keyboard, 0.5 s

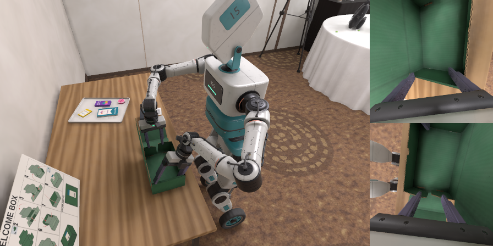R -165 865 843, 1 100 0, -94 1 -34, 66. L -88 886 621, -44 88 -19, 79 47 39, 112. Base. Camera 953, 0 65 76, 100 0 0

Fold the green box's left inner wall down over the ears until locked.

R> x1 L> d1 f4 s4 e3 z2
